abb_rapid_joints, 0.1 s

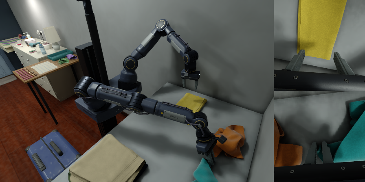R joints -14 100 12 1 -49 60 27, 785 -38 869, 47 -13 -87, -9 -99 9, 12. L joints 39 34 44 95 -55 65 -61, 495 323 1001, 8 9 -99, -99 -7 -9, 70. Torso joints 574. Base. Camera 798 -542 1600, -56 59 -58, 76 64 -8
T_ROB_R: MoveAbsJ [-14.2,100.1,11.9,1.3,-48.9,60.2,27.0], vmax, fine, tool0;
T_ROB_R: g_MoveTo 11.7;
T_ROB_L: MoveAbsJ [39.1,34.3,43.6,95.4,-54.9,64.6,-60.6], vmax, fine, tool0;
T_ROB_L: g_MoveTo 69.5;
Set_torso [573.8];
Set_base [0.0,0.0,0.0];

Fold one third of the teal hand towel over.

T_ROB_R: MoveAbsJ [-13.9,100.8,12.4,0.0,-48.4,60.6,26.1], vmax, fine, tool0;
T_ROB_R: g_MoveTo 5.9;
T_ROB_L: MoveAbsJ [39.1,34.4,43.6,95.3,-54.9,64.7,-60.6], vmax, fine, tool0;
Set_base [-0.1,0.1,0.0];
